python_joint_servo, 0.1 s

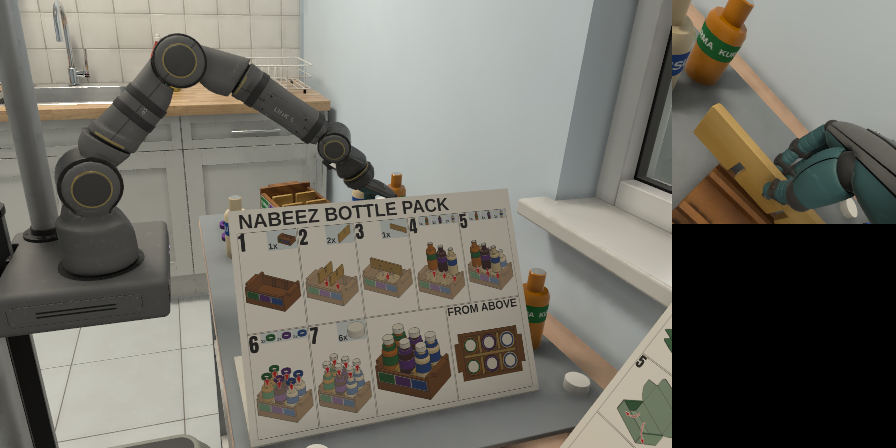R joints -12 34 -16 92 26 19 -20, 612 7 89, 0 0 -100, 100 0 0, 2, tips 14 33 105, 19 48 105, 2 47 105. Torso joints 487. Base. Camera 219 -988 540, 26 88 -39, 96 -28 2
arm.servo_j([-0.208, 0.600, -0.286, 1.600, 0.451, 0.338, -0.352])
arm.gripper.move(0.002)
arm.move_thumb(0.014, 0.033, 0.105)
arm.move_index(0.019, 0.048, 0.105)
arm.move_middle(0.002, 0.047, 0.105)
torso.move(0.487)
base.move(0.000, 0.000, 0.000)

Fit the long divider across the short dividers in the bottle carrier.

arm.servo_j([-0.361, 0.482, -0.389, 1.650, 0.359, 0.412, -0.238])
arm.gripper.move(0.000)
arm.move_thumb(0.018, 0.065, 0.088)
arm.move_index(0.016, 0.029, 0.095)
arm.move_middle(0.004, 0.035, 0.099)
